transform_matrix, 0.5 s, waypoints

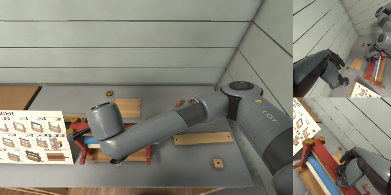R 388 144 294, 0 0 -100, 95 31 0, 48, tips 16 14 123, 26 79 125, 6 79 124, -13 40 66. L 375 351 608, 1 -1 -100, -82 57 -1, 37, tips 17 -20 124, 26 -74 125, 6 -74 125, -13 -40 67. Base. Head 0 50. Camera 127 1 771, 64 0 -77, 0 -100 0
right matrix: -0.314 0.949 0.004 0.388 0.949 0.314 -0.001 0.144 -0.002 0.003 -1.000 0.294; gripper: 0.048; thumb: 0.016 0.014 0.123; index: 0.026 0.079 0.125; middle: 0.006 0.079 0.124; ring: -0.013 0.040 0.066
left matrix: -0.574 -0.819 0.012 0.375 -0.819 0.574 -0.006 0.351 -0.002 -0.013 -1.000 0.608; gripper: 0.037; thumb: 0.017 -0.020 0.124; index: 0.026 -0.074 0.125; middle: 0.006 -0.074 0.125; ring: -0.013 -0.040 0.067
base: 0.000 0.000 0.000
head: -0.002 0.881

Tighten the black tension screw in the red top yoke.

right matrix: -0.947 0.320 0.003 0.389 0.320 0.947 -0.001 0.141 -0.003 0.000 -1.000 0.295; index: 0.027 0.079 0.125
left matrix: -0.574 -0.819 0.012 0.376 -0.819 0.574 -0.005 0.350 -0.003 -0.013 -1.000 0.609; middle: 0.006 -0.074 0.124
